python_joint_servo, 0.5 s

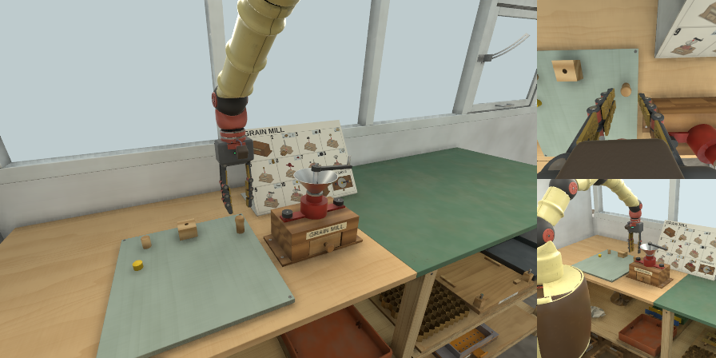R joints 16 47 23 56 0 53 4, 751 -201 99, -1 0 -100, -34 -94 0, 46. Torso joints 342. Base. Camera 231 163 428, 68 -63 -38, -69 -73 -2
arm.servo_j([0.273, 0.826, 0.409, 0.981, -0.001, 0.933, 0.071])
arm.gripper.move(0.046)
torso.move(0.342)
base.move(0.000, 0.000, 0.000)

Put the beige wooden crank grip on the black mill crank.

arm.servo_j([0.271, 0.840, 0.414, 0.977, -0.005, 0.916, 0.087])
